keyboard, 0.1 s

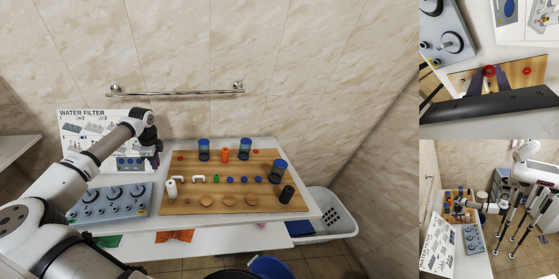R -227 505 464, 0 100 0, -3 0 100, 28. Base. Head 20 39. Camera 1433, 0 63 78, 100 0 0

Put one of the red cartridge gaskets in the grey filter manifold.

> a22 r2 s10 q1 x8
